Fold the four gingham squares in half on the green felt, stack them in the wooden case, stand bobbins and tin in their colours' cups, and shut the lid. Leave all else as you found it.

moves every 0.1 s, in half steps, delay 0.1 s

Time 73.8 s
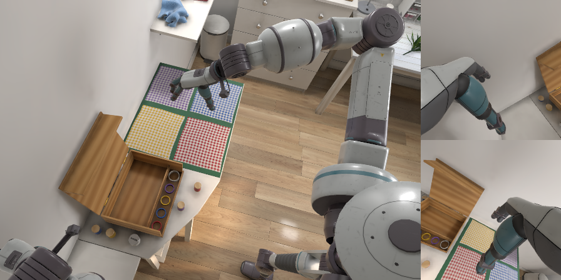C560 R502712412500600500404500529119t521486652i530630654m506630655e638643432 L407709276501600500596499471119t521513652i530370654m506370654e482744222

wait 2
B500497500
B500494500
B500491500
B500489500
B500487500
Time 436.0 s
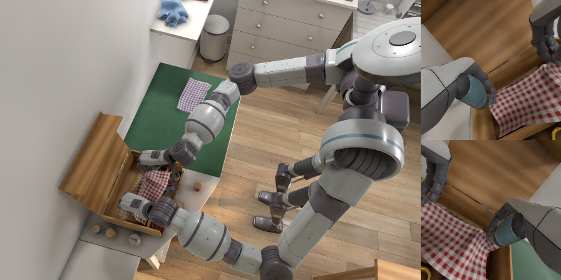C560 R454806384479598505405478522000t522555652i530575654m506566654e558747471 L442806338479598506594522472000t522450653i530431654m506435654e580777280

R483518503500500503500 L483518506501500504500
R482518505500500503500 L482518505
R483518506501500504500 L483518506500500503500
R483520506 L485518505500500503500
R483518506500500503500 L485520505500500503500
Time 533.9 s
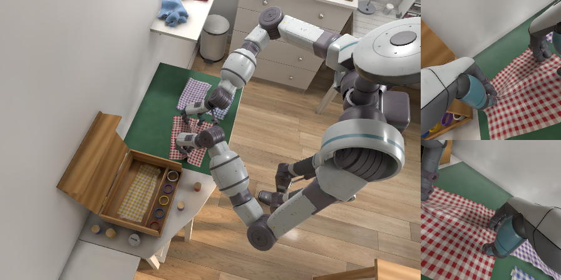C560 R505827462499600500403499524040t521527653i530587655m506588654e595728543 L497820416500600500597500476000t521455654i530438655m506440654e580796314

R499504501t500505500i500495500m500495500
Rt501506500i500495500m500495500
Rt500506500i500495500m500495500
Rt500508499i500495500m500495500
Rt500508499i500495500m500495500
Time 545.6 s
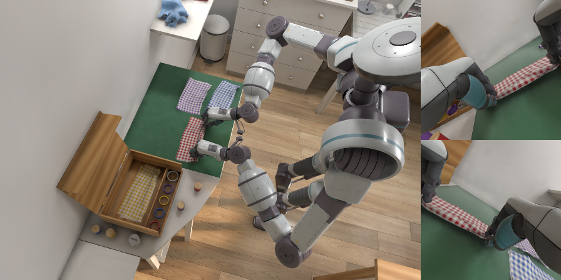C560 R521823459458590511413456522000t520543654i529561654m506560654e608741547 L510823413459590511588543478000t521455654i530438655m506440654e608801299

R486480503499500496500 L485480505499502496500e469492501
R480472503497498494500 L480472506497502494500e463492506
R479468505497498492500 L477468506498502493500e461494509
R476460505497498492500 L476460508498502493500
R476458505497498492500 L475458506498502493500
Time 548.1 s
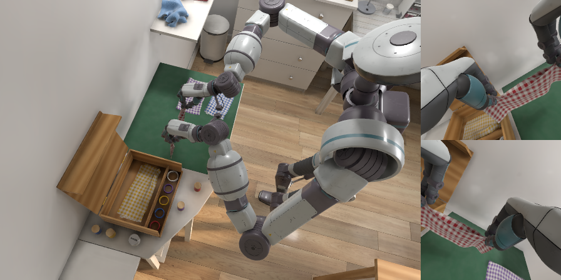C560 R491772447471595507407470522000t520543654i529561654m506560654e585709540 L479772402471595508592530474000t521455654i530438655m506440654e567783302

R468494455 L468494455
R468494453e458498460 L468494453e501478459
R468494453e460496458 L468494450
R468494450e460498456 L466494448
R466496448e461502454 L466496448
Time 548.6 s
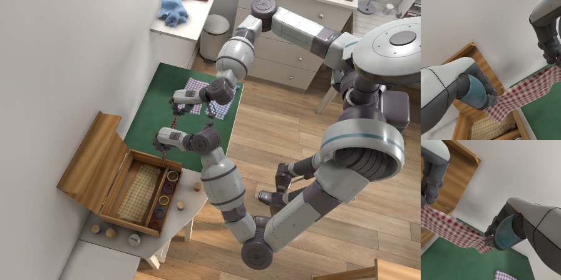C560 R483770437471595507407470522000t520543654i529561654m506560654e574709530 L472770391471595508592530475000t521455654i530438655m506440654e568777293

R466498448e459502453 L468498450
R466498448 L466498448
R466496448 L466498448
R466496448 L466498448
R468498450e469500451 L468500450
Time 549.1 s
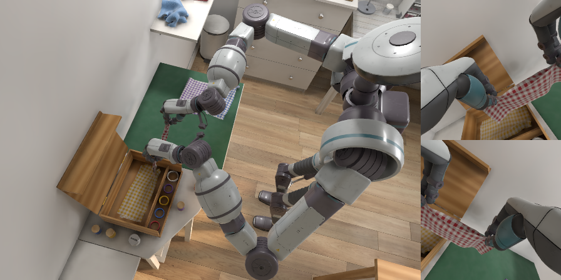C560 R475770423471595507407470522000t520543654i529561654m506560654e565710517 L463769378471595508592530475000t521455654i530438655m506440654e569773285

R468502450e468498450 L468500450
R466500448e469500448 L465500447
R466506445e469508445 L466506445
R464504443e472506443 L464504443501500501500
R464506443e473506441 L465506444
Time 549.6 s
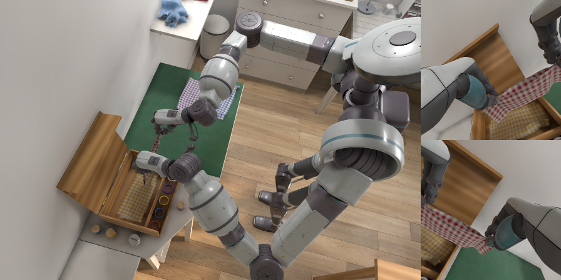C560 R466770410471595507407470522000t520543654i529561654m506560654e557711503 L455770365471595508592530475000t521455654i530438655m506440654e571768278

R466508443500500503500e475508440 L465508441500500503500
R466512445e478510442 L466512445
R466512448e479512444 L466512448
R468512455e483510448 L468510455
R470514462e486510454 L470514462501500501500
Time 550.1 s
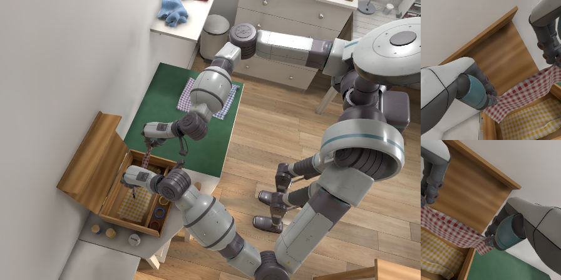C560 R458772396470595507408469522000t520543654i529561654m506560654e551713488 L446772351470595508592531474000t521455654i530438655m506440654e573764273

R471514472500498503500 L471514472
R473518479 L473518479500500503500
R474526486501500504500 L474524486
R474532492500500506500 L476532491501500504500
R477542495 L476542496501500504500
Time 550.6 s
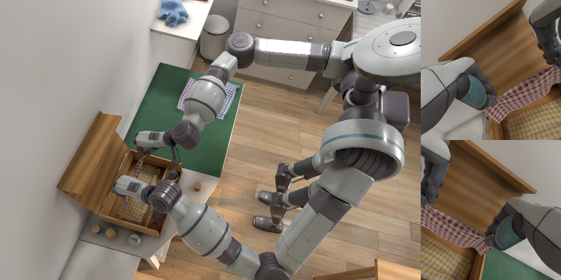C560 R450777390468595508408467522000t520543654i529561654m506560654e550717480 L439777345469595509591532474000t521455654i530438655m506440654e573764273

R479546499501500504500e500522480 L477546498501500504500
R480542500501500504500e498516482 L480540500
R484536502e500516486 L484534499500498503500
R490526502 L490526502500498503500
R493516502500500503500 L493518504500500503500
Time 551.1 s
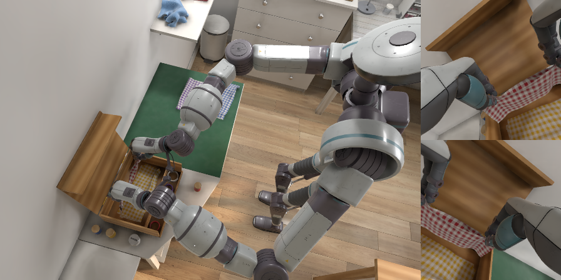C560 R445788389466594508409465521000t520543654i529561654m506560654e550722476 L434787344466594509590535475000t521455654i530438655m506440654e573768277

R496508501 L496508501
hold
hold
hold
hold
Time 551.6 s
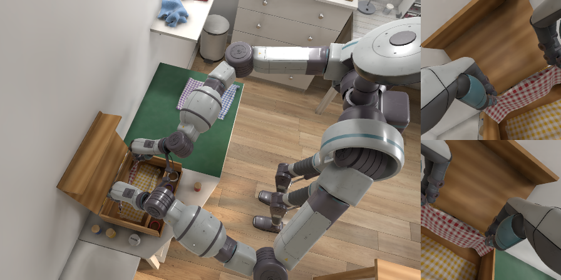C560 R445789389465593508409464521000t520543654i529561654m506560654e550723475 L433789344466593509590536475000t521455654i530438655m506440654e573769277

hold
hold
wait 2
R499500501 L499502501
R496502501 L496502501501500501500
R492506503500500503500 L493506502501500504500
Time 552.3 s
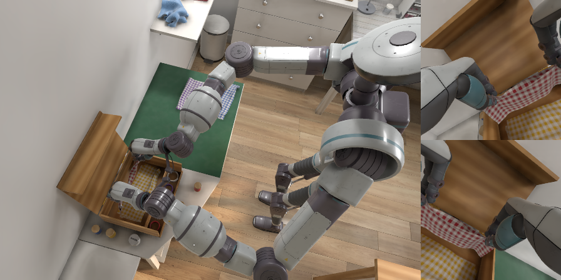C560 R444789390465593508409464521000t520543654i529561654m506560654e550723475 L433789345465593510590536475000t521455654i530438655m506440654e573769278

R490508502500500506500 L489508500500500506500
R489514503502502507500 L486514503502500507500
R486518503503502508500 L485516505503500508500
R485524505502500510500e507530490 L485526505503500508500
R483526503502500510500e514548491 L483528503503500508500
